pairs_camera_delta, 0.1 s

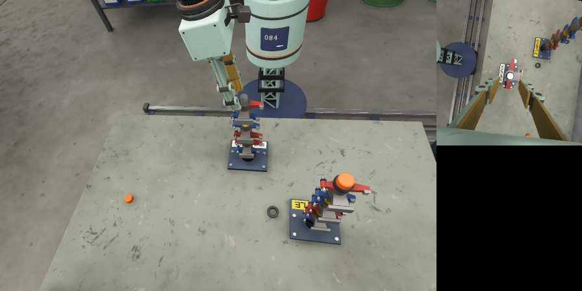R 43 -141 651, 31 52 79, -13 85 -51, 58. Camera 837, -14 -52 -84

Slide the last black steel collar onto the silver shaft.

position x=-43 y=+8 z=-16 rotation rx=+0.0 ry=+7.0 rz=-1.6
